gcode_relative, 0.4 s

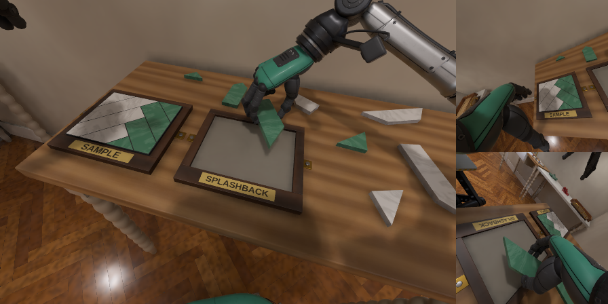R 500 -160 75, 1 0 -100, -4 100 0, 43, tips 15 18 124, 24 76 125, 6 76 125, -10 43 56, -22 42 51. L 447 215 259, 0 0 -100, -100 0 0, 96, tips 15 12 123, 21 -106 124, 4 -106 125, -13 -107 122, -28 -104 102. Base. Head -9 37. Camera 180 -13 346, 63 -12 -77, -15 -99 3

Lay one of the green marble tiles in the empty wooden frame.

T1 G91 G1 X-29.5 Y-20.1 Z-30.8 A0.2 B-0.1 C14.8 S28.5
